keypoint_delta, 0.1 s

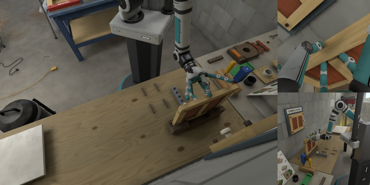R 279 614 331, 36 13 -92, -6 99 12, 55, tips 0 -15 149, 110 -36 130, 27 37 146, -27 37 147, -111 -36 130. Base. Camera 906, -6 86 50, 100 7 0

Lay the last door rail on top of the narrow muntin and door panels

R500505500499515501501485498t500512493i501500499m498495499r501495499l500500500
